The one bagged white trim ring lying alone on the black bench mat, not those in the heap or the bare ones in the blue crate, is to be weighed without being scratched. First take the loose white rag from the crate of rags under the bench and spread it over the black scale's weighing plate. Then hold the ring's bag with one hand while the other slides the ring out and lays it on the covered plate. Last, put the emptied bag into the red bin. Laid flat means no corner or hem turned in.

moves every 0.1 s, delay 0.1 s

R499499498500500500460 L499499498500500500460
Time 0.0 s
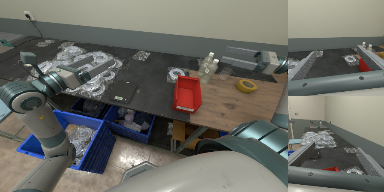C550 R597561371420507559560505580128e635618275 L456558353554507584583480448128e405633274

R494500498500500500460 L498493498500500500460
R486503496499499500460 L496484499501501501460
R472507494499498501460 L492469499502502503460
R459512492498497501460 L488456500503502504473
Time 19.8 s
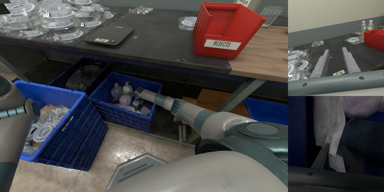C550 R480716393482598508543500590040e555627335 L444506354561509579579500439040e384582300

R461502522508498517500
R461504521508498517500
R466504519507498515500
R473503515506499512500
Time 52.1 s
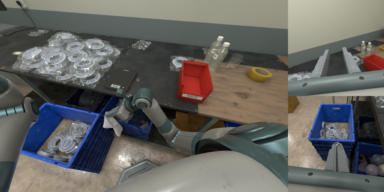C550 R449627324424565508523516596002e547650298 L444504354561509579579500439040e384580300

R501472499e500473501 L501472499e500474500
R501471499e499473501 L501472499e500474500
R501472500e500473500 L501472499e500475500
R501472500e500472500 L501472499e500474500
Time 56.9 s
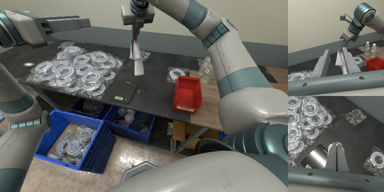C550 R487557406483582555596501529002e576538363 L452530356551515585586500448040e390600295

L524562506495491503500
L525562507494491503500
R500499498 L527561508494492503500
L527560509494491503500
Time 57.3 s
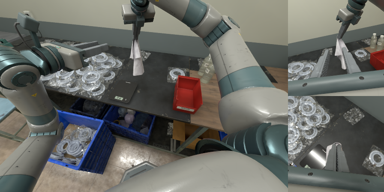C550 R488557407483582555596500529002e575538363 L460551359541522588591500458040e399613290

L527556508494492503500
L525551507494492503500
L520540505495494502500e527523490
L514529504496495501500
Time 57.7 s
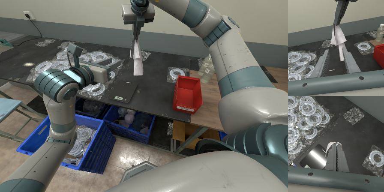C550 R488557406483582555596500528002e575538363 L468569363532529590594500466040e409623286

L508516502
hold
hold
hold
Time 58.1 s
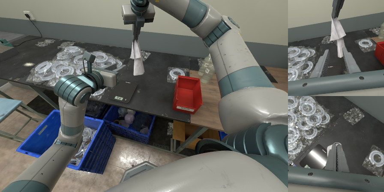C550 R488557407483582555596500529002e575538363 L470574363530531590595500468040e412626285

hold
hold
R499498498 L499498498
L498498498
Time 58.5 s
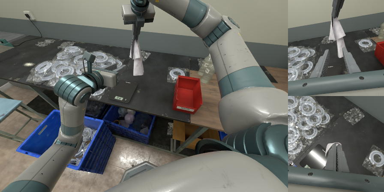C550 R488557407483582555596500529002e575538363 L471574363530531590595500468040e412626285

R499498497
hold
hold
hold
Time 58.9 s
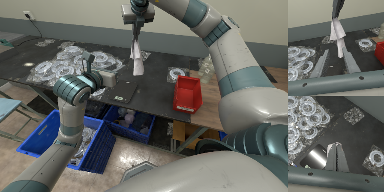C550 R488557406483582555596500529002e575538363 L470574363530531590595500468040e412626285

hold
hold
hold
hold
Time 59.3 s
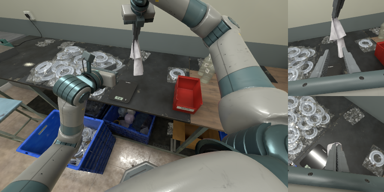C550 R488557406483582555596500529002e575538363 L470574363530531590595500468040e412626285

hold
hold
hold
hold
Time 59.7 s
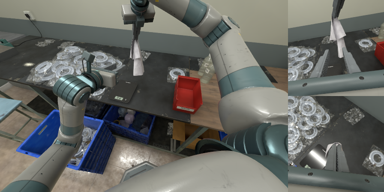C550 R488557406483582555596500529002e575538363 L470574363530531590595500468040e412626285

hold
hold
hold
hold
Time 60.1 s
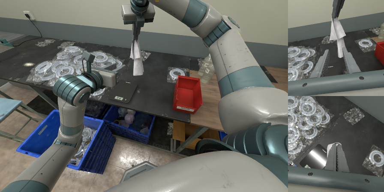C550 R488557406483582555596500529002e575538363 L470574363530531590595500468040e412626285

hold
hold
hold
hold
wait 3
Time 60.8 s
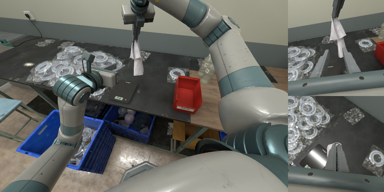C550 R488557406483582555596500529002e575538363 L470574363530531590595500468040e412626285

hold
hold
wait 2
L502500505500499501490
L505501513500497501500e503497505
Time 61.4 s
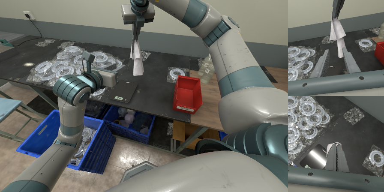C550 R488557406483582555596500529002e575538363 L470574364530531590595500468034e412626285

L508501519500496500500e484483511
L510501521501496500500e455460516
L509501521501496500500e430434522
L507502521500497500500e424411525
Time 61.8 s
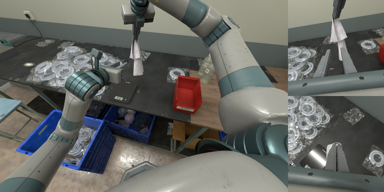C550 R487557406483582555596500529002e575538363 L474574371526530592596501473030e402615290

L505503520500497500500e432395525
L506503519499497500500e446387524
L506503519499497500500e463386521
L505503519499497500500e482390519
